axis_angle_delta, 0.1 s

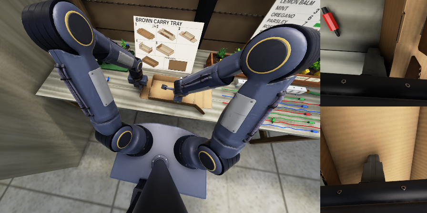R 396 -38 15, 37 -1 -93, 93 0 37, 0. L 399 217 14, 0 1 -100, 1 -100 -1, 0. Base. Camera 27 12 641, 38 7 -92, 18 -98 0

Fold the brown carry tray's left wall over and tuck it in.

right position: 0.0 0.2 -1.4; rotation: 0.47 0.87 0.15 1.0
left position: -0.1 -0.8 1.0; rotation: -1.00 -0.03 0.00 3.6; gripper: 0.5
base: 0.0 0.0 0.0
